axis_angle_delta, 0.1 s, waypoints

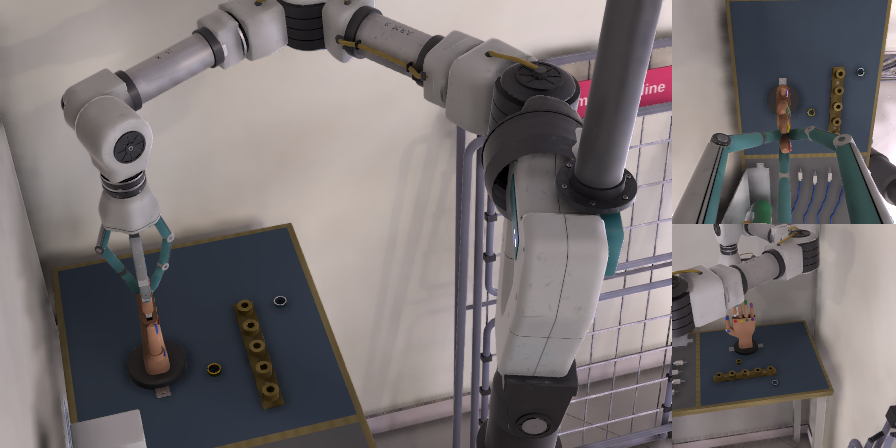R 562 -167 216, -1 0 -100, -98 19 1, 10, tips 0 -10 199, 10 5 199, -11 7 199. Base. Camera 202 904 1357, 5 -73 -68, -100 -7 0

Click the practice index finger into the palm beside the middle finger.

position: 0.2 0.0 -1.2; rotation: 0.17 0.85 -0.50 1.5; gripper: 0.0; thumb: 0.0 0.9 -0.3; index: -1.4 -0.6 -0.6; middle: 1.4 -0.7 -0.6
base: 0.0 0.0 0.0
